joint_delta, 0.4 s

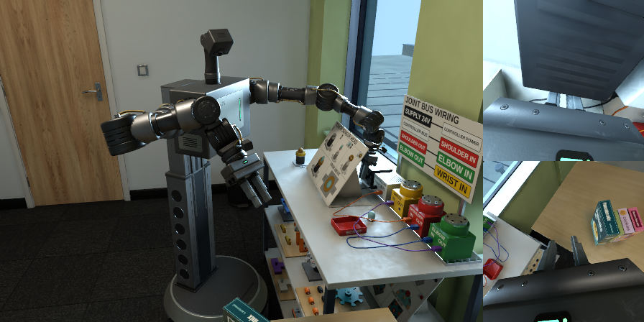R joints 127 77 -108 118 -76 -18 -40, 532 -524 1134, 67 -15 -73, -23 -97 0, 29. L joints 90 24 -128 43 -67 34 -30, 624 380 852, -13 -9 -99, 58 -81 0, 12. Torso joints 748. Base. Camera 915 -1304 1601, -46 81 -38, 87 48 -2

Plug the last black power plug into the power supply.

R500499500500500500500500 L505512515526502473511488 B500500500
